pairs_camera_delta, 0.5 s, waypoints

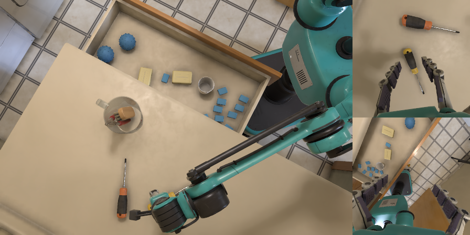R 56 -418 871, -1 12 99, 5 -99 12, 116. L -60 281 932, -17 20 96, -36 -92 13, 60. Camera 1951, 0 -12 -99

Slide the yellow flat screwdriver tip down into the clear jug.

R: position x=+0 y=+0 z=+0 | L: position x=+2 y=+9 z=+13 rotation rx=+1.6 ry=-0.9 rz=-7.9
